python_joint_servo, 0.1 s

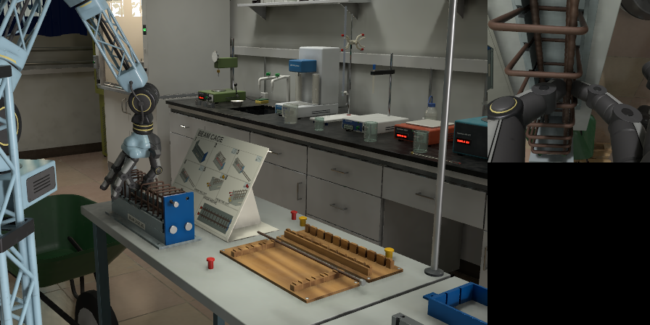R joints 6 31 -29 129 56 32 145, 522 -217 132, 15 14 -98, -68 73 0, 1, tips 0 -14 175, 30 95 176, 0 11 177, -30 105 172. Torso joints 608. Base. Camera -1213 -828 621, 96 16 -23, 16 -99 0
arm.servo_j([0.102, 0.546, -0.514, 2.254, 0.969, 0.559, 2.539])
arm.gripper.move(0.001)
arm.move_thumb(0.000, -0.014, 0.175)
arm.move_index(0.030, 0.095, 0.176)
arm.move_middle(0.000, 0.011, 0.177)
arm.move_ring(-0.030, 0.105, 0.172)
torso.move(0.608)
base.move(0.000, 0.000, 0.000)

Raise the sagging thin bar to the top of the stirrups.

arm.servo_j([0.093, 0.548, -0.511, 2.250, 0.971, 0.558, 2.550])
arm.gripper.move(0.000)
arm.move_thumb(0.000, -0.003, 0.169)
arm.move_middle(0.000, -0.007, 0.169)
arm.move_ring(-0.030, 0.108, 0.170)
